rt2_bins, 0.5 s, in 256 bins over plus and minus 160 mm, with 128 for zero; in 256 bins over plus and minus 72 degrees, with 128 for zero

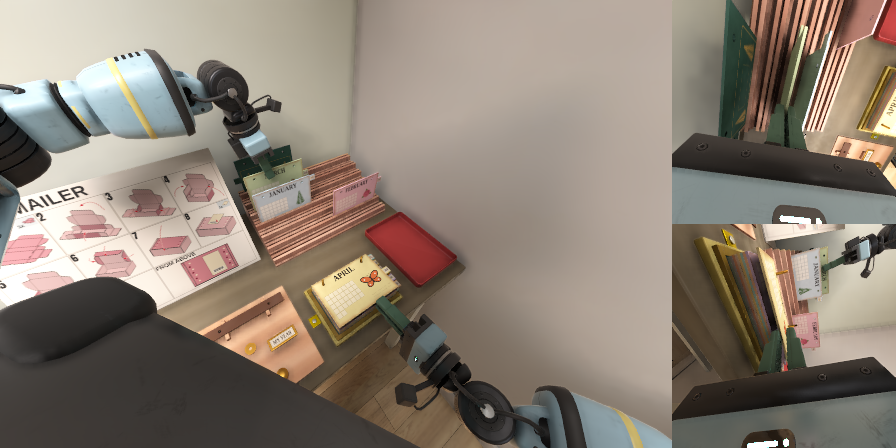R 416 11 61, 55 83 -12, 6 11 99, 9. L 588 372 187, 19 -9 -98, -56 -83 -3, 3. Base. Head 22 47. Camera 200 30 517, 63 25 -73, 37 -93 0

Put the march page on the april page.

0 115 121 155 144 114 114 204 117 103 196 120 136 123 255 128 128 128 128 128
